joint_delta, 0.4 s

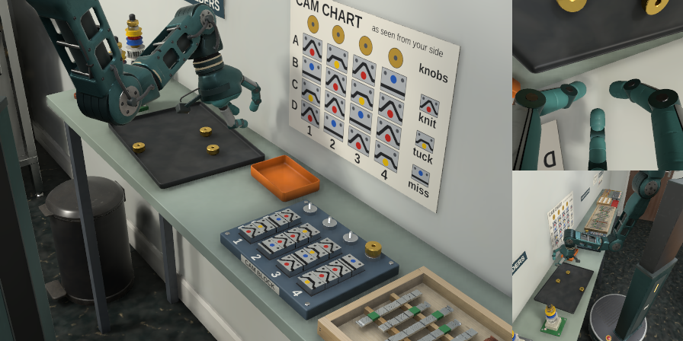R joints -63 12 98 -21 -110 -22, 331 376 87, 36 49 -79, -1 85 53, 31, tips 0 -24 153, 21 12 152, -21 12 152. Torso joints 761. Base. Camera 462 -976 729, -7 86 -50, 100 7 -1

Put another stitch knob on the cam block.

R398617303360505168499i500500500m500500500 B500500500
